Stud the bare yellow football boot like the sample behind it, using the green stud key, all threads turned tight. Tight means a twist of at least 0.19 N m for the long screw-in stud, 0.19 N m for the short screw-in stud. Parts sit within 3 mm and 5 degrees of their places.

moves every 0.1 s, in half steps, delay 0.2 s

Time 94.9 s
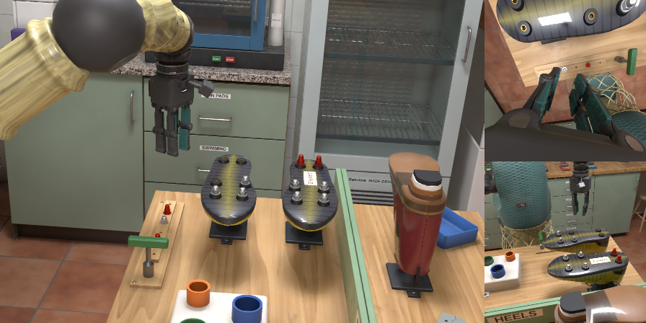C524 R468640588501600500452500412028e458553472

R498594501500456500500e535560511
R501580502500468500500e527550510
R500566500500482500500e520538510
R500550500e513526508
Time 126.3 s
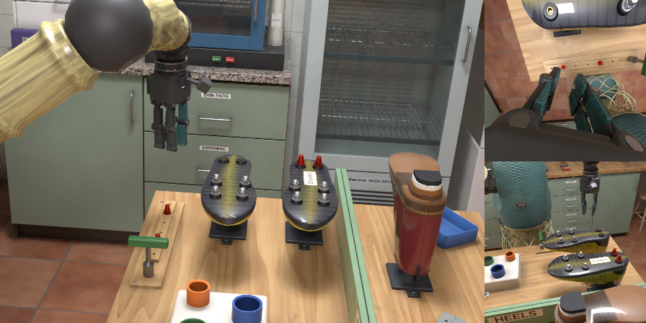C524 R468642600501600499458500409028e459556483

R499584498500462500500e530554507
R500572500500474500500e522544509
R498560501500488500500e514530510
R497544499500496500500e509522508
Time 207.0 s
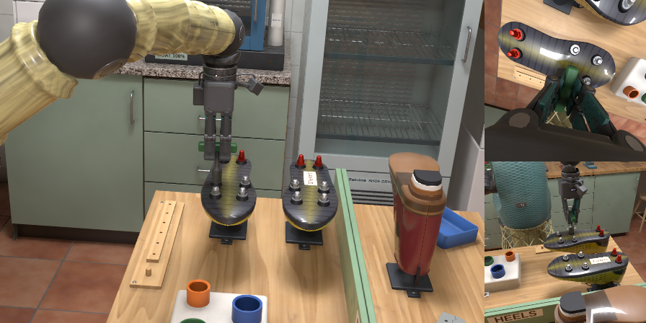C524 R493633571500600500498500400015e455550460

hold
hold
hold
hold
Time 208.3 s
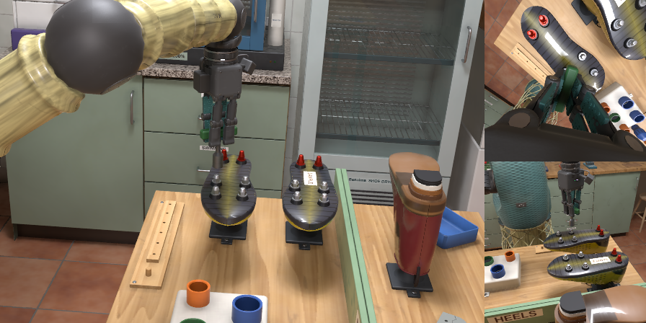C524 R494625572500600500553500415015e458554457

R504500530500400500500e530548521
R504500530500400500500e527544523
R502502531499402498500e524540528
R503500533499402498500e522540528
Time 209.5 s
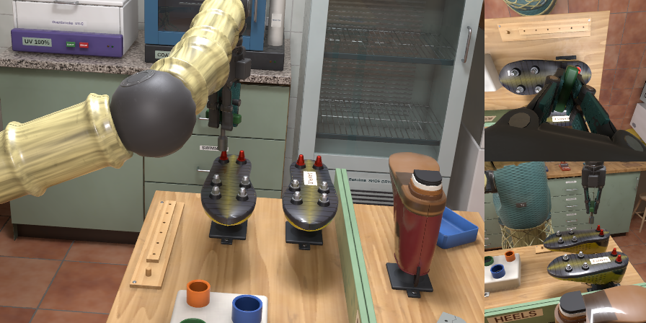C524 R496625592500600500531500595015e473581474

R501502527499406498500e508526531
R501508523500408500500e506526525
R503518514500406500500e508528516
R499528504499410498500e510534505
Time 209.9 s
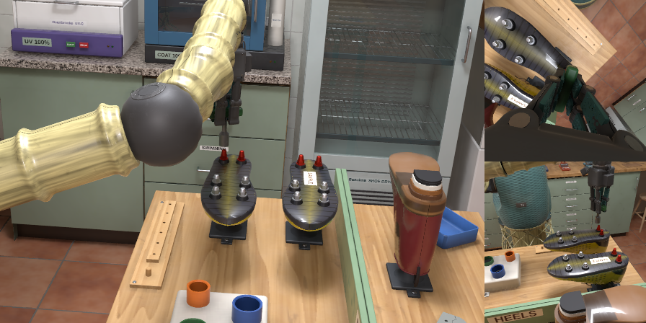C524 R496625599500600500459500591015e475587481

R500526500499444498500e509530495
R499524498500480500500e505516496
R500518500e503510497
R500512500
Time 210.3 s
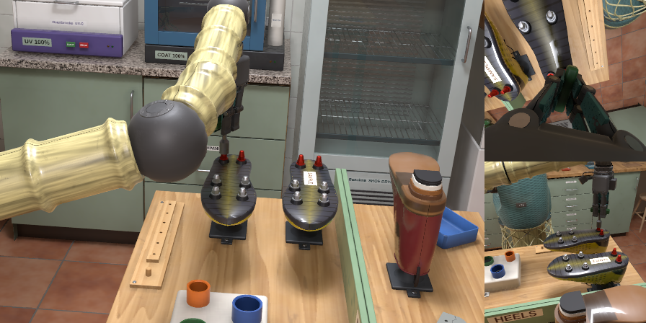C524 R497631600500600500419500559015e477594483

R500506500
hold
hold
hold
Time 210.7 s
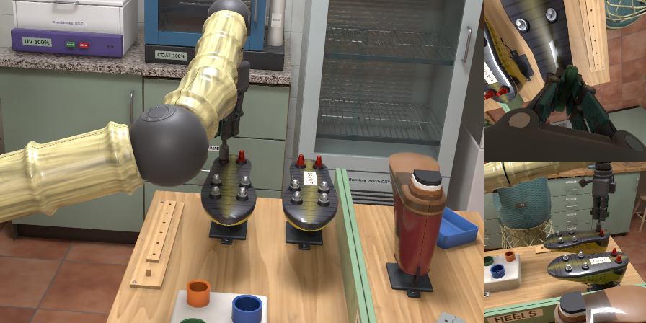C524 R497633600500600500419500558015e477596483

R500500500500542500500
R500500500500584500500e494482496
R500498500502600499500
R500498500500604500500e493476498
R500498500500604500500
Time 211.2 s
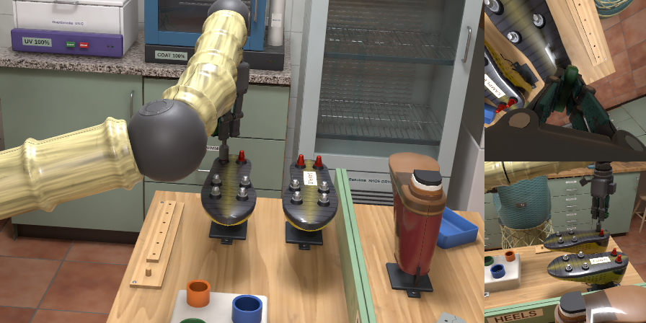C524 R497633600500600500441500581015e477594482

R498500501500604500500e491474499
R500500500500604500500
R500500500500604500500e489472499
R500498500500604500500e489472499
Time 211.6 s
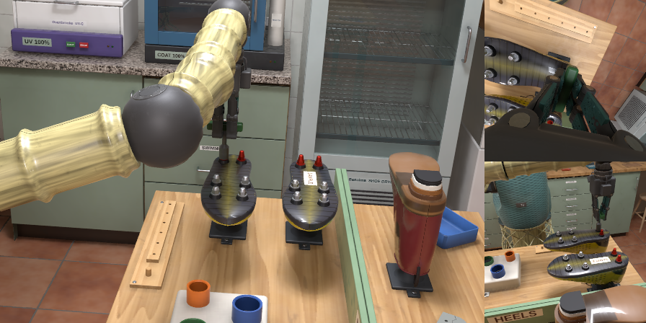C524 R497633600500600500516500599015e475588482

R500498500500604500500e489470499
R500498500500604500500
R498498501499604498500e484464503
R498498501499604498500
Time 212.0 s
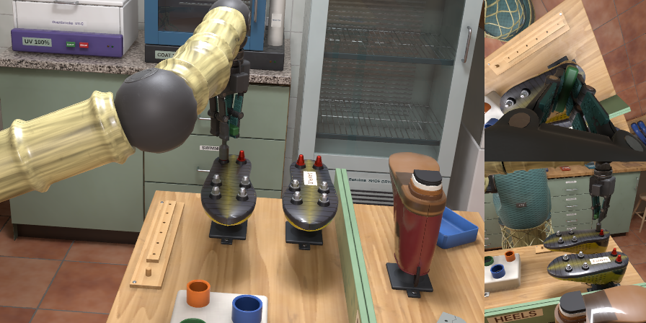C524 R497633600499600500582500557015e473582482

R500498500500606500500e482464504
R500498500500604500500
R500498500500604500500e481462506
R500498500500604500500
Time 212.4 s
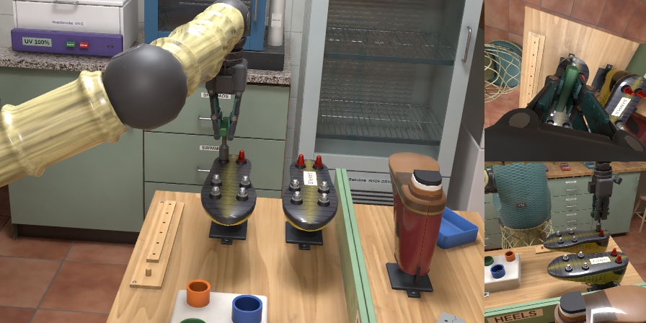C524 R497633600500600500598500481015e469574482

R500498500500602500500e477462508
R500498500500586500500
R500498500502564499500
R500498500500546500500e489482504
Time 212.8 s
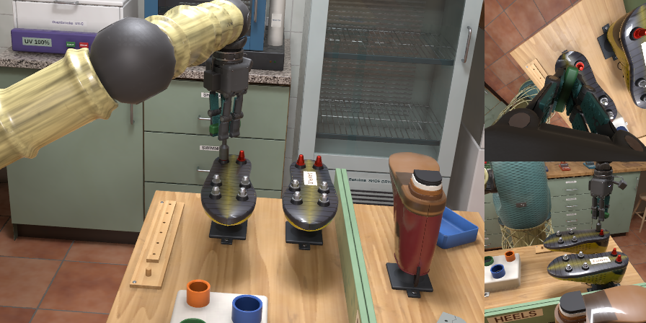C524 R497633600500600500556500417015e465565484

R500498500500536500500
R500498500500530500500
R498498501499528498500
R498498501500524500500
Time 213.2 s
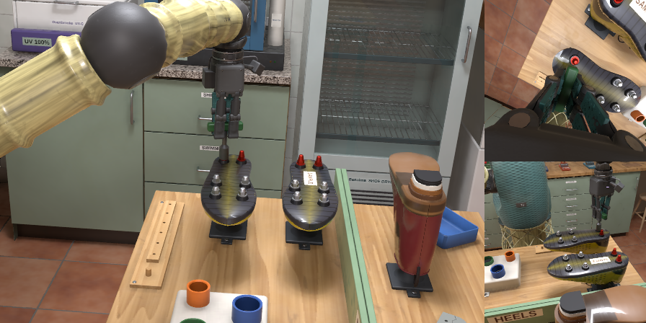C524 R497633600500600500519500402015e462561486

R500498500500516500500e498498501
R500498500500512500500
R500500500500496500500
hold
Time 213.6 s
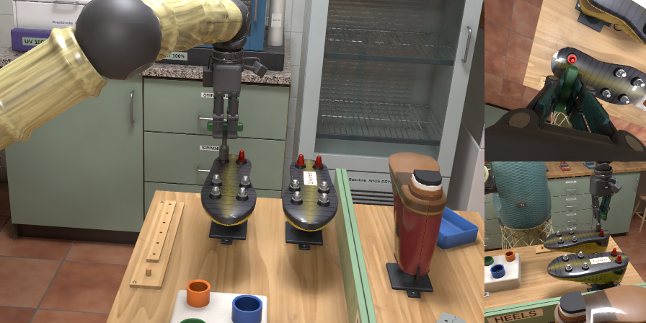C524 R497633600500600500503500400015e460559486

hold
hold
hold
R500488500
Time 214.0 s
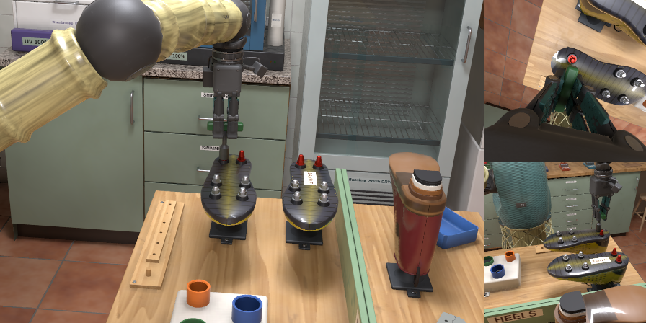C524 R497633600500600500505500400015e460559486

R500476500500494500500
R500468500500458500500
R500466500500420500500e515520489
R502474499500402500500e523532486
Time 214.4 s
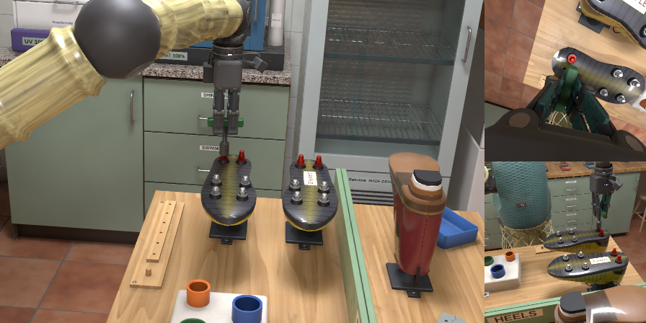C524 R497630600500600500511500401015e460558486

R504484499499398498500e524536490
R506492498499398498500e523540494
R510496499500398500500e522540497
R513500500498396501500e521540499
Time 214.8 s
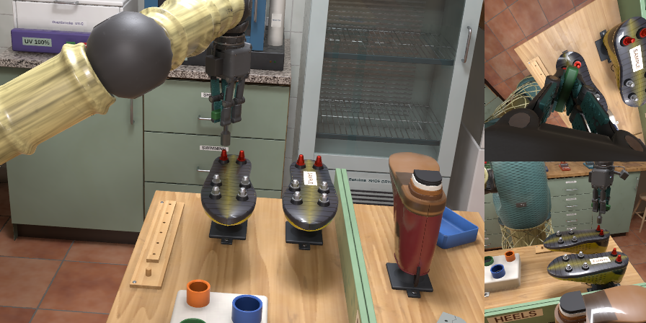C524 R497625600500600500576500434015e464564484

R513500500499396498500e521540499
R511500501499396498500e519538500
R510500499499398498500e517534501
R510500499500398500500e515534501
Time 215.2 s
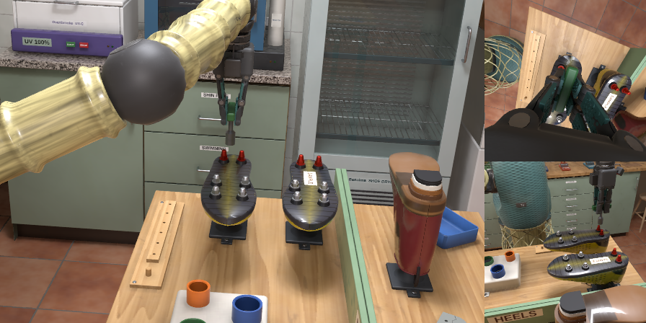C524 R500625600500600500600500508015e469573483

R513500500500398500500e514534504
R513500500499400498500e512530504
R511500501499402498500e510526505
R510500499499402498500e509526503
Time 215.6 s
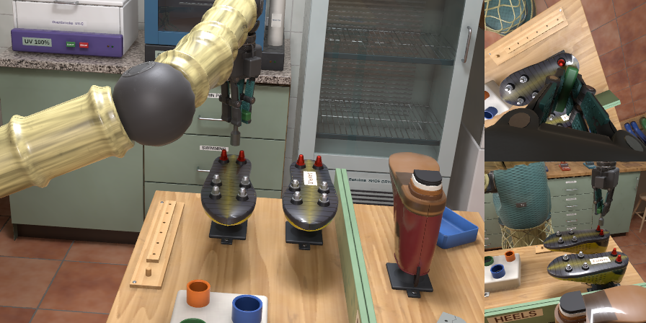C524 R503625599500600501565500576015e472581483

R510500499499400498500e509528503
R510502499498402501500e506522506
R508506499498402501500e506522506
R504514501499400498500e509528503
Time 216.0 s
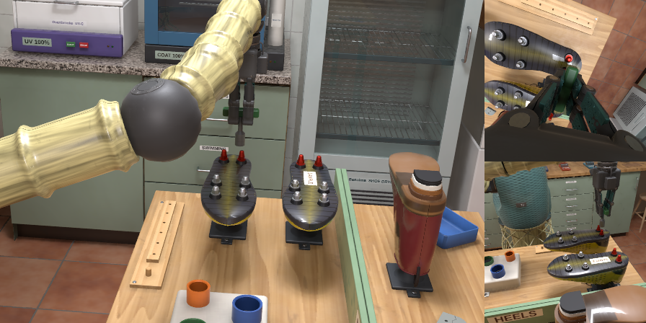C524 R505625599500600500496500600015e474587484

R503524501499402498500e510534499
R500528500500432500500
R498526501500472500500
R498520501500494500500
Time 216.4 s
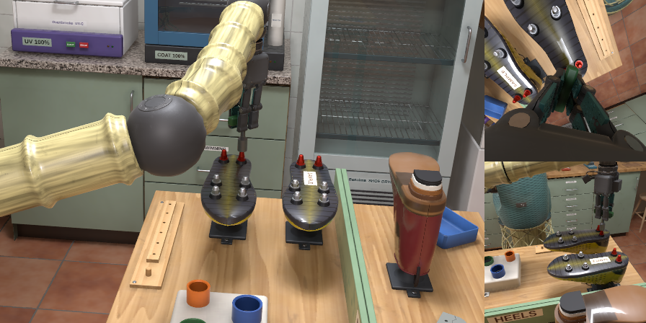C524 R506629599500600500431500572015e476593485

R500514500
R500508500
hold
hold
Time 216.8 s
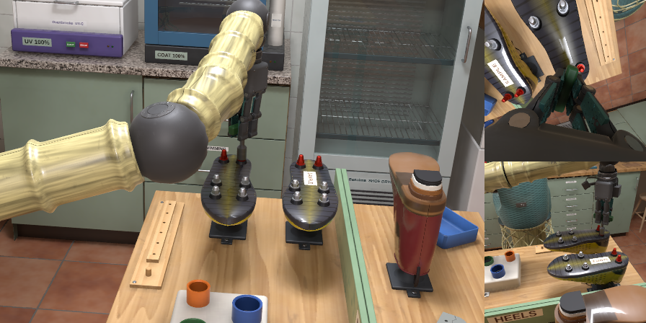C524 R506633599500600500426500568015e477595484

R500500500500542500500e499498498
R500500500500584500500
R500500500500598500500e495482497
R500500500502598499500
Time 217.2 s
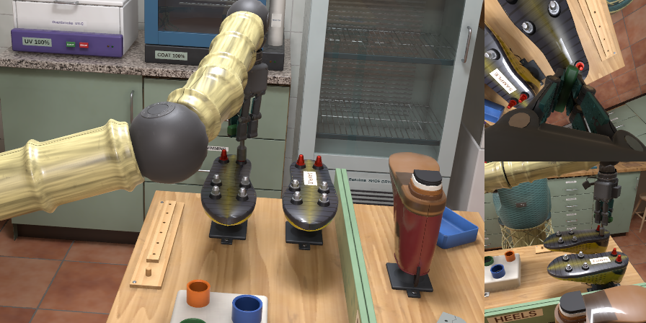C524 R506633599500600500443500582015e477595484

R500500500500600500500e494480500
R500500500500604500500
R500500500500604500500e493478498
R500498500500604500500
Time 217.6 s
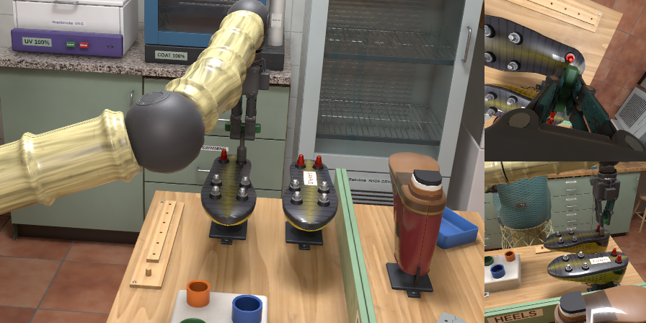C524 R506633599500600500516500599015e476591484

R500498500500606500500e492476501
R498498501500606500500
R498498501500604500500e490472501
R500498500500604500500
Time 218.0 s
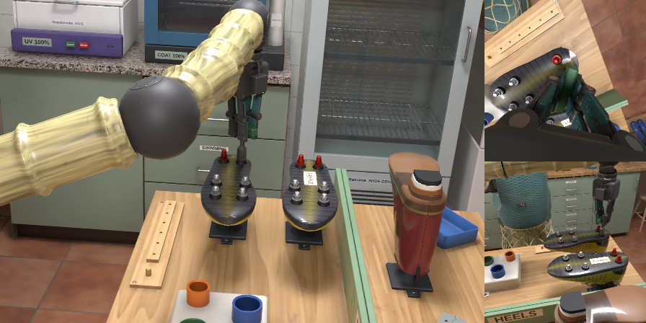C524 R506633599500600500582500558015e474586483

R500498500500604500500e489472504
R500498500500606500500
R500498500500604500500e485468505
R498498501500604500500
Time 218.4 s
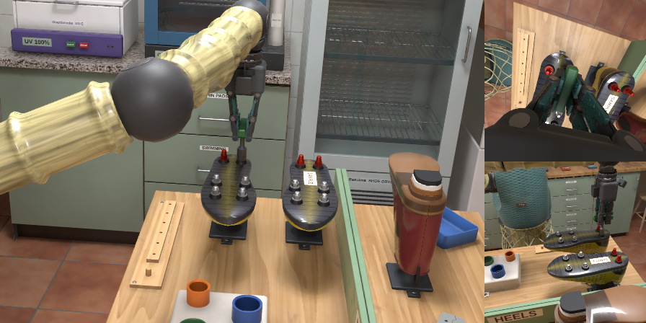C524 R506633599500600500598500482015e472579484

R498498501500604500500e483466506
R500498500500604500500
R500498500500588500500e484472508
R500498500500566500500
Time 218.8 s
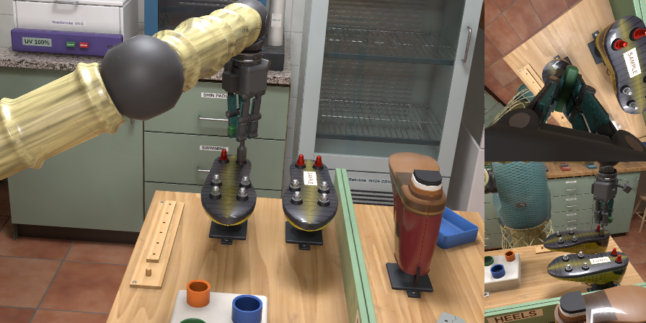C524 R506633599500600500556500417015e468572485

R500500500500548500500
R500498500500536500500
R498498501500530500500e496492501
R500498500500530500500
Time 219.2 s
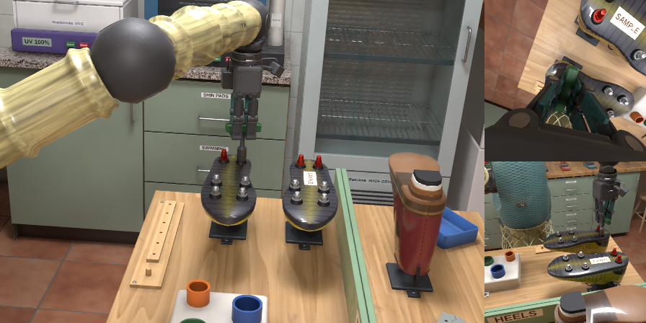C524 R506633599500600500511500401015e465566486

R500498500500530500500
R500498500500530500500
R500498500500524500500
R500500500500498500500
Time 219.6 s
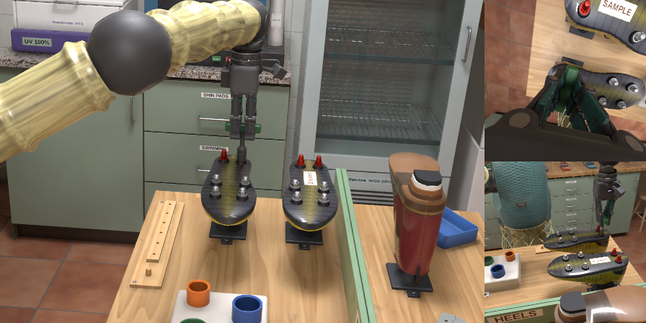C524 R506633599500600500489500401015e464564487

hold
hold
hold
hold
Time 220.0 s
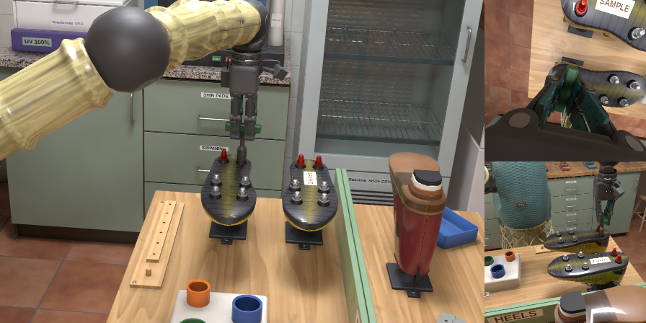C524 R506633599500600500487500401015e463563488

R500488500
R500476500500492500500
R500466500499458498500e506508494
R499464498499420498500e515520489
R502474487500400500500e518526479
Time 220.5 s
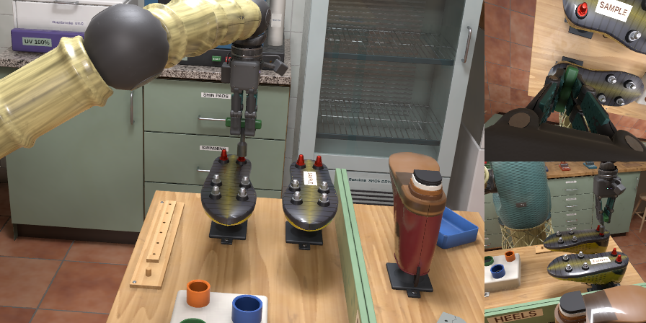C524 R506630599500600500494500400015e462562488

R501484477498394501500e519530470
R501492470498396501500e520532466
R502498468498398501500e519530462
R501502466500398500500e519530462
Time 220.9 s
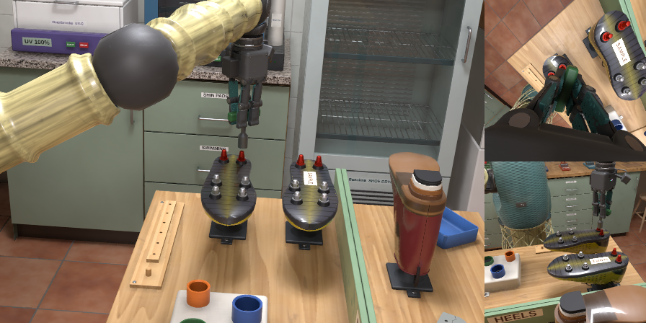C524 R506625596500600500564500424015e466568483

R503500465500396500500e517532463
R501498466497396499500e516532465
R501500466497398499500e514530466
R501500466498398501500e514532466
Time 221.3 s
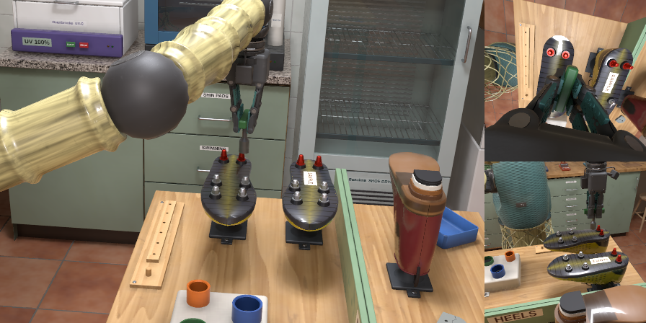C524 R507625588500600500600500492015e470574474

R503500465498398501500e512532466
R503500465500396500500e512532466
R501500466500396500500e510530467
R501500466498398501500e509528470
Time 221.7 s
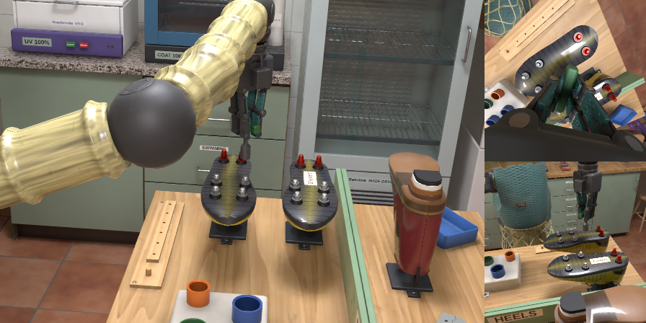C524 R507625580500600500576500565015e473581467

R501500466497396499500e507526470
R501502470499398498500e508530474
R501512477498402501500e508534480
R501520485498404501500e509532489
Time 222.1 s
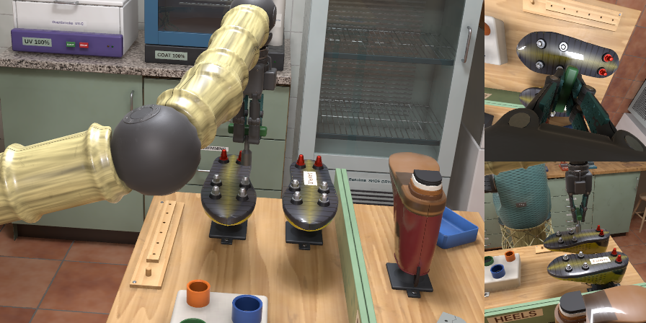C524 R508625573501600500507500600015e475588459

R501524496498402501500e509534495
R498522501500420500500
R498520501500460500500e501506497
R500516500e496488495
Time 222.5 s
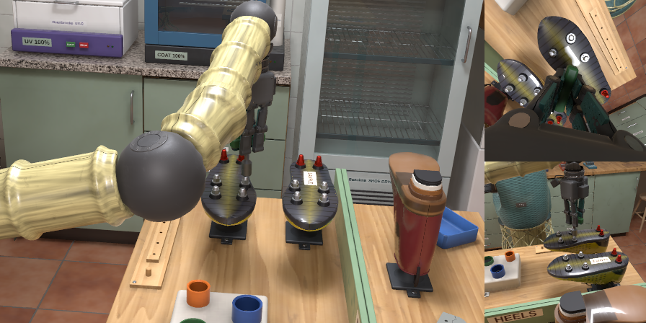C524 R508629570500600500439500579015e477595456

R500512500e494480496
R501508502e496488495
R500504500e497492499
Re499498498
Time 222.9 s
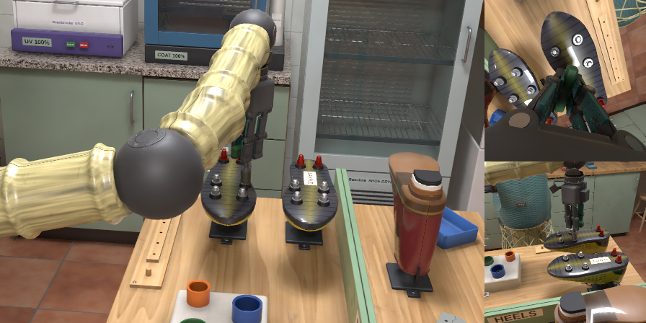C524 R508633570500600500431500572015e477594455

hold
hold
R501498502500544500500
R501498502500588500500e491474499
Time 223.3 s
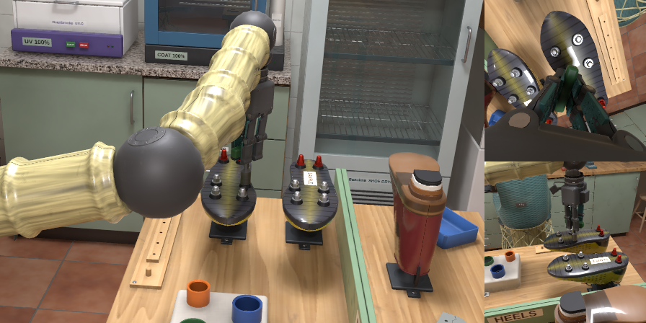C524 R508633570500600500431500573015e477594455

R500498500501602497500e493478498
R500500500502604499500
R500498500502606499500e491472499
R500498500500604500500
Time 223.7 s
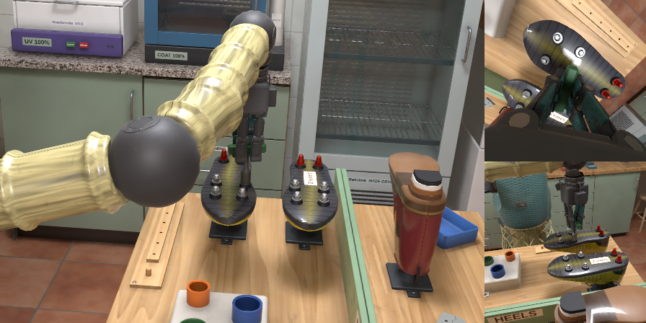C524 R508633570500600500487500599015e476590455

R500498500500604500500e488468502
R500498500500606500500e489470504
R500498500500604500500
R500498500500604500500e487464504
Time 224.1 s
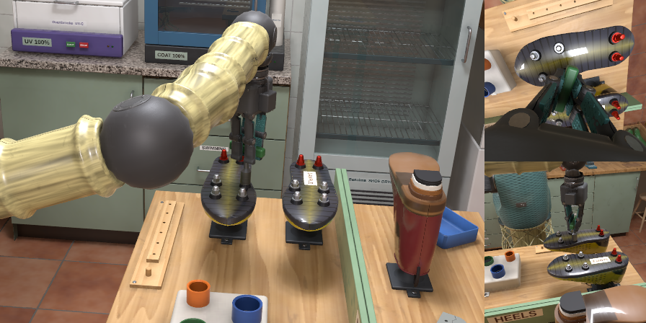C524 R508633570500600500562500578015e473583455

R500498500499604498500
R500498500500604500500e485464507
R500498500500604500500
R500500500500604500500e482462510
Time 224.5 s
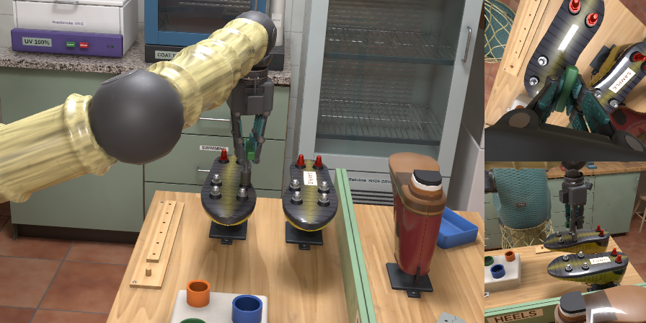C524 R508633570500600500599500511015e470575456

R500498500500606500500e480462511
R498498501500604500500e479460513
R501498502500604500500e477458514
R501498502500600500500e478458516
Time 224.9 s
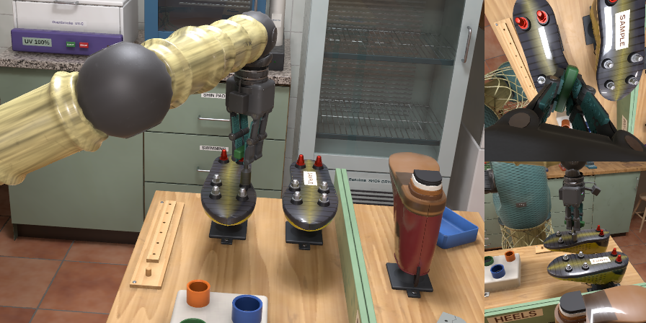C524 R508633570500600500577501436015e466567457

R500498500500584500500
R500498500499562498500e484474510
R500498500499544498500
R500498500500534500500
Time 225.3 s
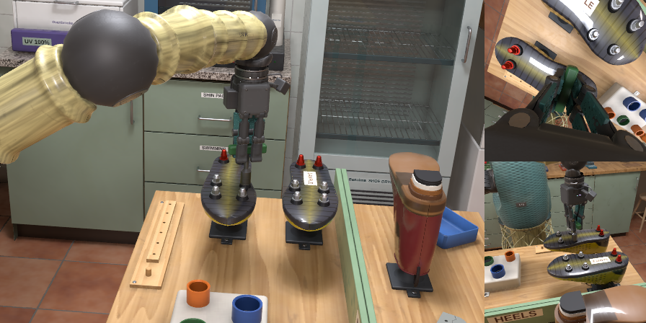C524 R508633570500600500519500402015e462559460

R500498500500530500500
R500498500500530500500
R500498500500530500500e491488505
R500498500500530500500
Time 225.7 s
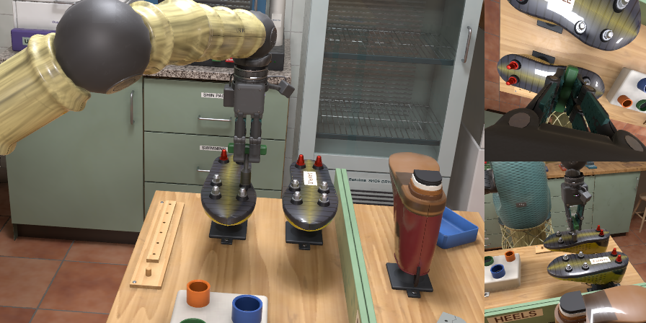C524 R508633570500600500492500400015e459555462

R500498500500522500500
R500500500500500500500
hold
hold
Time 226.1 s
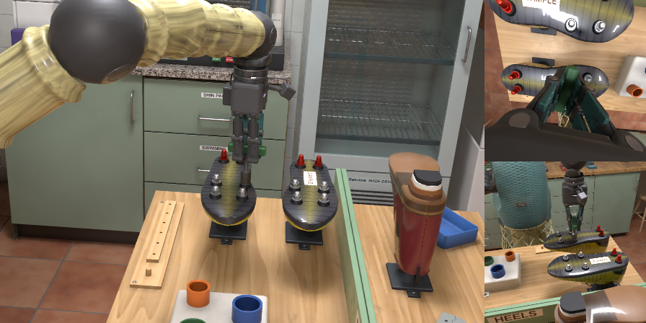C524 R508633570500600500476500403015e458553463

hold
hold
R498496501
R498488501
R500478500500494500500
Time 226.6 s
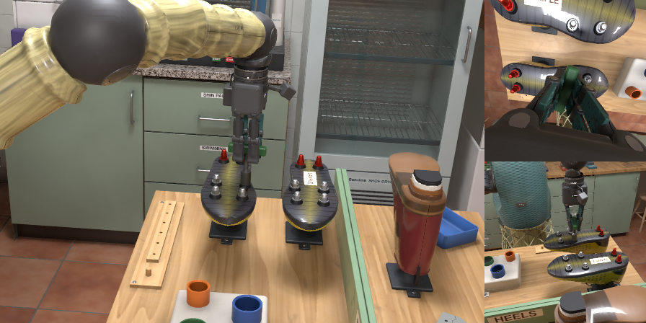C524 R508633570500600500479500402015e458553463

R500474500500458500500e509514489
R500476500500418500500e521530482
R501482496497402499500e523536480
R497488492497400499500e522538478
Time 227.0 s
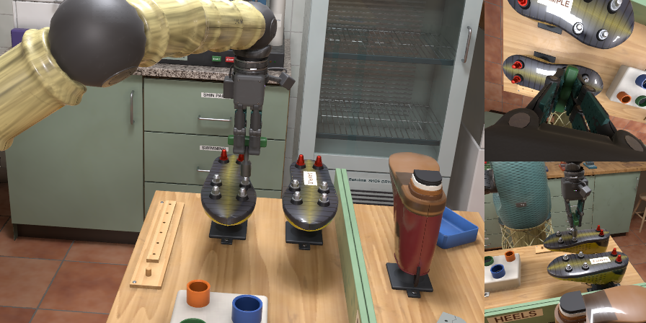C524 R508629570500600500501500400015e458553462

R497492491500400500500e521538476
R499496485500400500500e521538474
R499500484498400501500e521540474
R497500484498398501500e520540477
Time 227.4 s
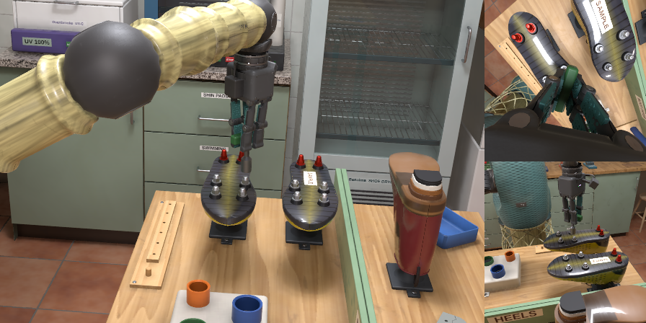C524 R508626568500600500570500429015e463561457

R497500484498398501500e516538478
R497502484499400498500e516538478
R497500484500400500500e514536478
R498500482498398501500e513534481
